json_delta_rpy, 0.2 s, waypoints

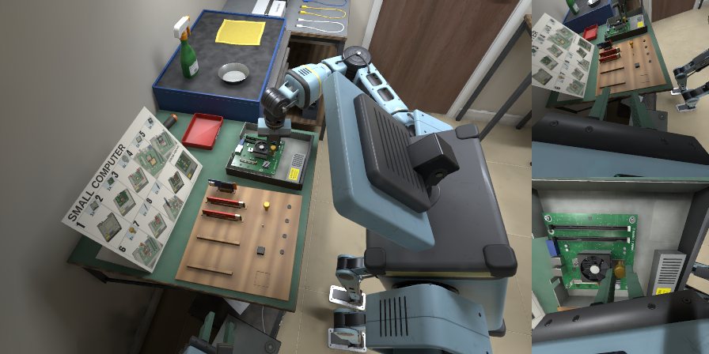R 482 -319 77, 1 0 -100, -98 -18 -1, 19. L 477 319 247, 15 -80 -58, -87 17 -46, 36. Base. Camera 366 412 911, 11 -57 -81, -98 -20 0

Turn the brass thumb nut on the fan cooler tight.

{"right": {"position": {"x": -0.7, "y": -1.2, "z": 0.0}, "rotation": {"roll": -0.1, "pitch": 0.1, "yaw": -0.3}, "grip": 0.28}, "left": {"position": {"x": -0.3, "y": -0.1, "z": 0.3}}, "base": {"forward": 0.0, "left": -0.1, "turn_left": 0.0}}
